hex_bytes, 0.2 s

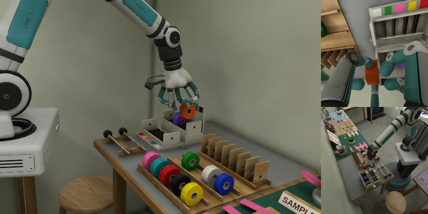R 87 309 1045, 25 97 7, 52 -20 83, 48, tips 0 -17 142, 25 -8 109, 16 22 109, -30 43 148, -26 -9 108. Base. Camera 448, 1 28 96, 100 -4 0

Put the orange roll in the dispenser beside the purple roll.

9AA97682075570D7C3CA2800800800800800800800800800800800800800800800800800800
